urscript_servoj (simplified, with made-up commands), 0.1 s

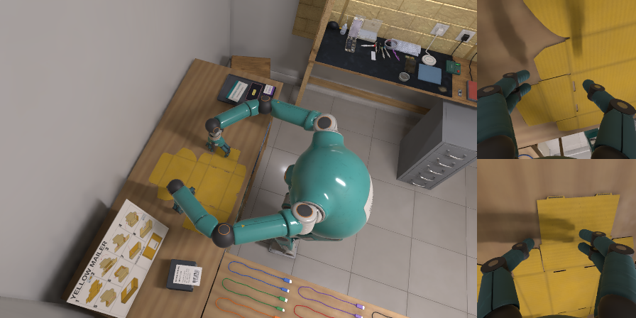R joints 97 37 -60 72 84 -98 -125, 561 -80 27, -13 2 -99, -99 2 13, 70, tips 0 -44 146, 12 43 147, -12 43 147. L joints 108 63 -87 73 107 -78 105, 605 253 54, -4 -11 -99, -28 -95 11, 83, tips 0 51 145, 12 -49 147, -12 -49 147. Torso joints 403. Base. Camera 244 689 1510, 12 -45 -88, -94 -33 4
right: servoj([1.6848, 0.6537, -1.0516, 1.2621, 1.4598, -1.7101, -2.1801])
right: rq_move(114)
right: set_thumb([0.000, -0.044, 0.146])
right: set_index([0.012, 0.043, 0.147])
right: set_middle([-0.012, 0.043, 0.147])
left: servoj([1.8875, 1.0949, -1.5193, 1.2669, 1.8600, -1.3625, 1.8348])
left: rq_move(88)
left: set_thumb([0.000, 0.051, 0.145])
left: set_index([0.012, -0.049, 0.147])
left: set_middle([-0.012, -0.049, 0.147])
set_torso([0.403])
set_base([0.000, 0.000, 0.0000])

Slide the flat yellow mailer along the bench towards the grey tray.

right: servoj([1.6842, 0.6545, -1.0512, 1.2623, 1.4579, -1.7082, -2.1809])
right: rq_move(113)
left: servoj([1.8440, 1.0786, -1.5197, 1.2605, 1.8397, -1.3206, 1.8315])
left: rq_move(87)
left: set_index([0.012, -0.050, 0.147])
left: set_middle([-0.012, -0.050, 0.147])
